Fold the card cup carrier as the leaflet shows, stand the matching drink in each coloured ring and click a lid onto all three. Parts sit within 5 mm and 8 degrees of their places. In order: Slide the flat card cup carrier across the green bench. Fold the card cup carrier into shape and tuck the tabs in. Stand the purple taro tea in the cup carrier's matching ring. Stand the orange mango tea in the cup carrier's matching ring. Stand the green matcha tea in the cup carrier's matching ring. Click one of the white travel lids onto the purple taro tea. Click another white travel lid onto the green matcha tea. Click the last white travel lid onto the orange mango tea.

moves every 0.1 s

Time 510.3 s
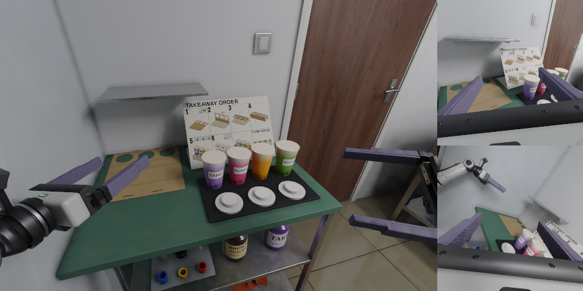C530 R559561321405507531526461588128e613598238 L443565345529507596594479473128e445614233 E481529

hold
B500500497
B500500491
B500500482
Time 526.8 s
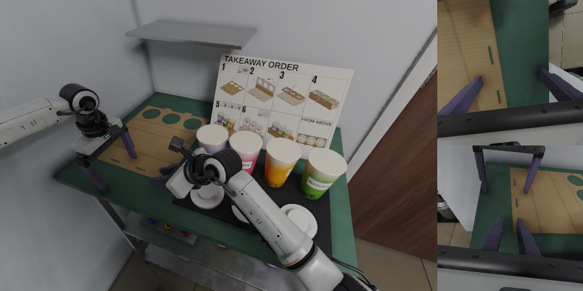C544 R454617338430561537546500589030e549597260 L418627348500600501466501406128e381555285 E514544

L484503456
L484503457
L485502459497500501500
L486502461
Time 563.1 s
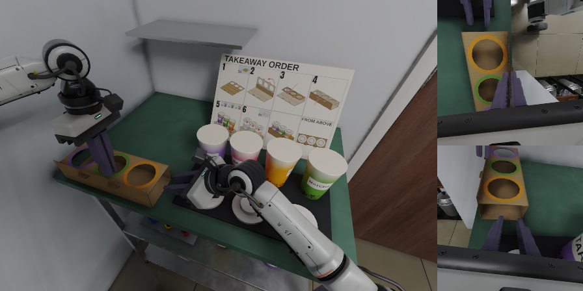C544 R466619332428559535544500590030e564600256 L431600329498599487483487402013e379541285 E514544

R542476477e534501489 L527492509505475499540
R545478476499499498500e536500488 L527492510505474498540
R547480477498499498500 L526492511505474498540
R549483477498499497500 L526492511505474499536
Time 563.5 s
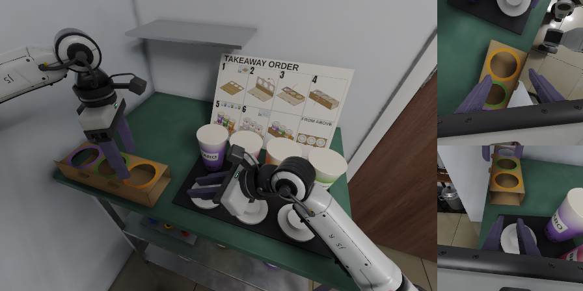C544 R485609322430562534543499590030e580600251 L443596333503600495521494402094e383541290 E514544

R550487478497500495500 L526492511505474499500
R552491479496500494500 L526492511505475499500
R553493479496499493500 L525492510505475498500
R553493479497499493500 L522493509505474498500
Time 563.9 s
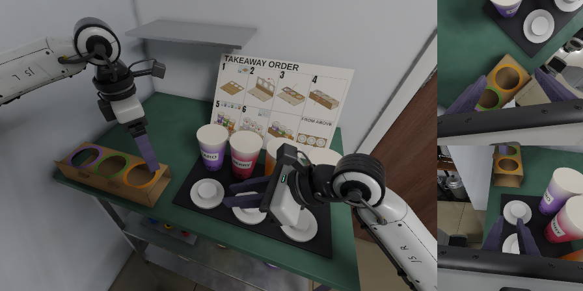C544 R508604313435569532543500590030e596595244 L454592338505600504557501418110e389541295 E514544

R553493479497499494500e533486479 L518494508505474499500
R553494479497499495500e531485475 L515495508505474499500
R553494480497499495500e532482474 L515496507505474498500
R553494479497499495500e530480473 L515496506505475498500
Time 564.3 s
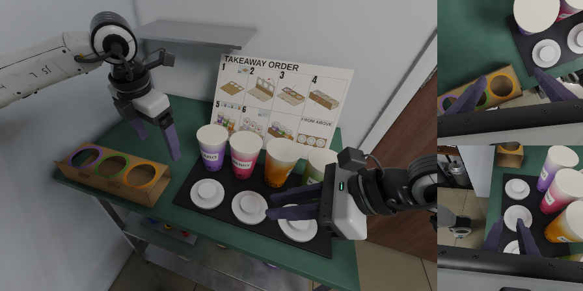C544 R531602305441575528542499591030e611588234 L461590342503599514585504447110e394540299 E514544

R553493479497499495500 L514495507505475499500
R553493479497499495500 L516495508505474499500
R553493480497499495500 L519496508505474499500
R553494480497500495500 L525495510505474499500
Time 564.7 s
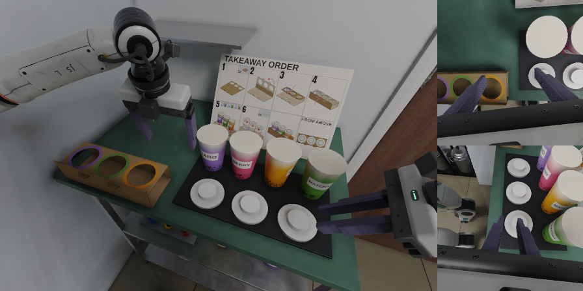C544 R554598296446580525541500591030e623578220 L469588345498598521598506484110e402539305 E514544

R552494480497500494500 L532493513505474499500
R549494481497499495500e513475472 L535494513505475499500e541490516
R545494483498499496500e509478475 L535496513505475498500e541483513
R538495485498500496500 L532496513506477498500e540486510
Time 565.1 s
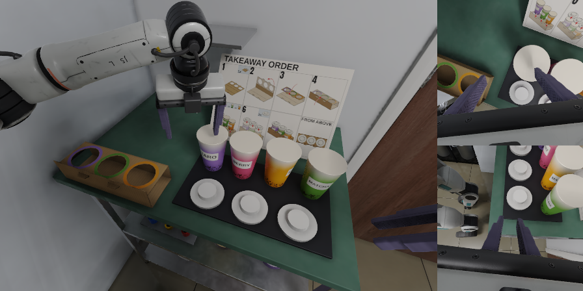C544 R576595288452585522541500591030e629566206 L483585351490596526597504523110e419534312 E514544

R529496489498500497500 L529497511505479499500e538489507
R516498494499500498500 L525499509504482499500e534486504
L520499507503486499500e527491502
L511499504502493499500e515497501
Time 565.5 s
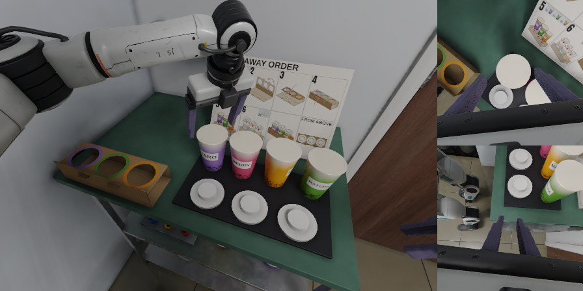C544 R584594285454586521541500591030e631562202 L494585355483595528587501549110e434530314 E514544

Le502500500
R500501500
hold
L500500500500500500500
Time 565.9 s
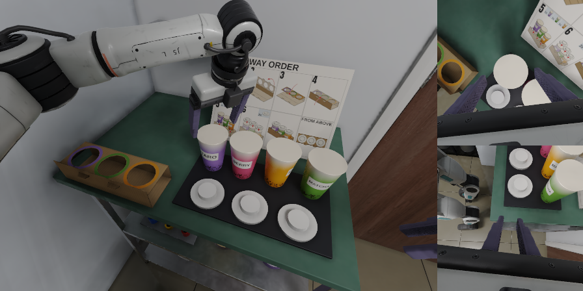C544 R584595285454587521541500591030e631562202 L495584355483594529586500550110e435530314 E514544

L500502501500500500493
L499513504
L497525508
L495529509
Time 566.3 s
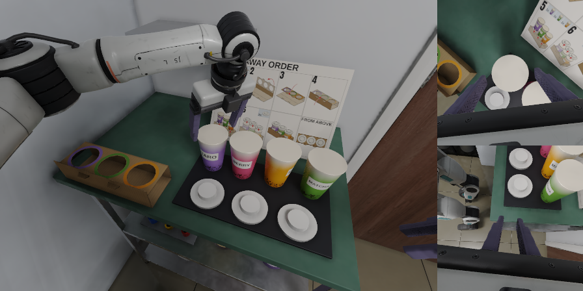C544 R584595285454587521541500591030e631562202 L495590357483594528586500550104e435532314 E514543

L496527509
L496523507
L496518505
L498509503
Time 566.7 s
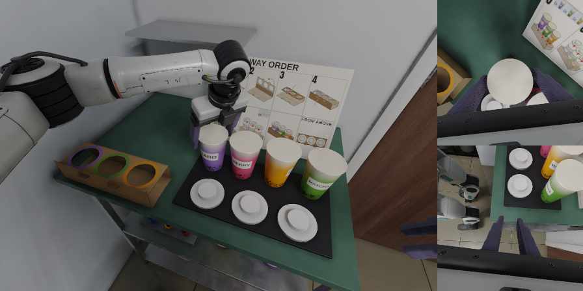C544 R584595285454587521541500591030e631562202 L493600360483594528586500550103e434537314 E514544

L500503501
hold
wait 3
L500499500
hold
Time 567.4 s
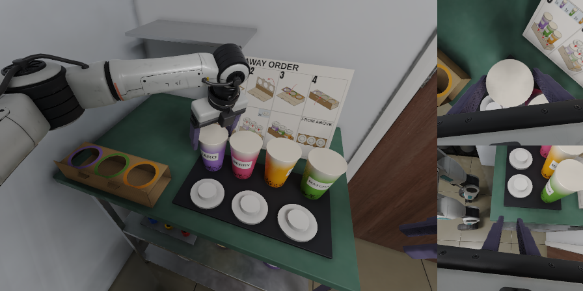C544 R584595285454587521541500591030e631562202 L493601360483594529586500550103e434538314 E514544

L500499500
hold
hold
hold
L500500500500500500485
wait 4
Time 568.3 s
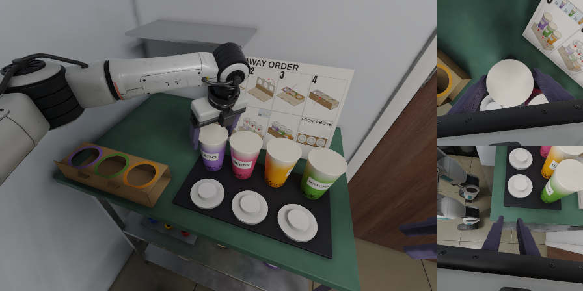C544 R584595285454587521541500591030e631562202 L493601360483594529586500550101e434538314 E514544

hold
L500500500
hold
L500492500
L500477500
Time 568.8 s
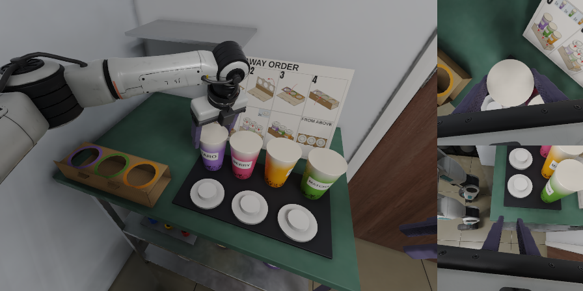C544 R584595285454587521541500591030e631562202 L493599360483594528586500550091e434537314 E514544

L501463500
L501458499
L500468499
L500484500
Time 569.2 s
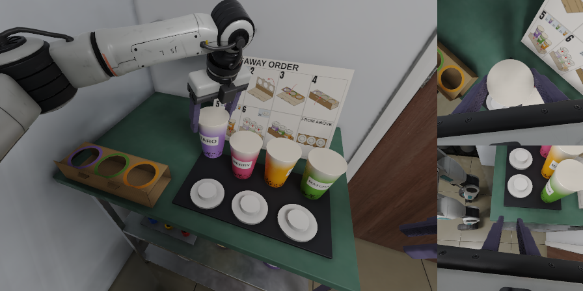C544 R584595285454587521541500591030e631562202 L493585360483594528586500550091e435530314 E514543

L500496500
hold
hold
hold
L480497496
